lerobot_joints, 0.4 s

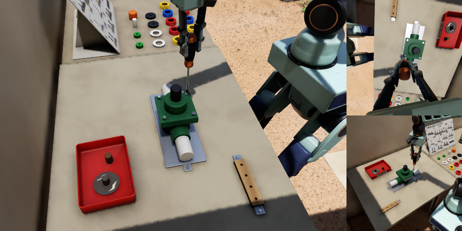R joints 64 10 59 112 -9 64 -103, 416 -70 267, 0 0 -100, 98 21 0, 30. Torso joints 346. Base. Camera 726 516 717, -27 -62 -74, -92 40 1
{"j1.pos": 64.0, "j2.pos": 9.6, "j3.pos": 59.0, "j4.pos": 112.0, "j5.pos": -9.4, "j6.pos": 63.5, "j7.pos": -103.3, "grip.pos": 22, "t1.pos": 346.3, "forward.pos": 0.0, "left.pos": 0.0, "turn_left.pos": 0.0}

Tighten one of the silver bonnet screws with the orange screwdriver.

{"j1.pos": 58.2, "j2.pos": 9.3, "j3.pos": 52.9, "j4.pos": 112.2, "j5.pos": -8.6, "j6.pos": 62.7, "j7.pos": -52.0, "grip.pos": 0, "t1.pos": 346.5, "forward.pos": 0.0, "left.pos": 0.0, "turn_left.pos": 0.0}
